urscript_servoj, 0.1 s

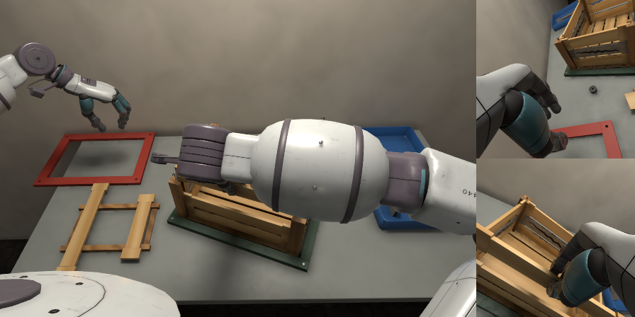R joints 143 33 -89 129 69 -95 94, 608 16 219, 4 -4 -100, 100 1 4, 3, tips 22 45 153, 30 68 155, 5 68 154. L joints -26 105 70 94 119 -65 -37, 725 465 198, -1 0 -100, -64 77 0, 35, tips 22 -31 153, 30 -86 154, 6 -85 154. Torso joints 284. Base. Camera 191 -175 764, 65 28 -71, 36 -93 -3
servoj([2.4989, 0.5691, -1.5542, 2.2578, 1.2041, -1.6566, 1.6430]) # right
rq_move(249) # right
set_thumb([0.022, 0.045, 0.153]) # right
set_index([0.030, 0.068, 0.155]) # right
set_middle([0.005, 0.068, 0.154]) # right
servoj([-0.4612, 1.8250, 1.2134, 1.6354, 2.0699, -1.1416, -0.6381]) # left
rq_move(180) # left
set_thumb([0.022, -0.031, 0.153]) # left
set_index([0.030, -0.086, 0.154]) # left
set_middle([0.006, -0.085, 0.154]) # left
set_torso([0.284])
set_base([0.000, 0.000, 0.0000])

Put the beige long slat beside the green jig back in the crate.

servoj([2.4919, 0.5646, -1.5637, 2.2607, 1.1899, -1.6619, 1.6473]) # right
rq_move(255) # right
set_thumb([0.023, 0.061, 0.148]) # right
set_index([0.030, 0.058, 0.150]) # right
set_middle([0.006, 0.062, 0.152]) # right
set_middle([0.006, -0.086, 0.154]) # left
set_base([0.000, 0.000, -0.0002])
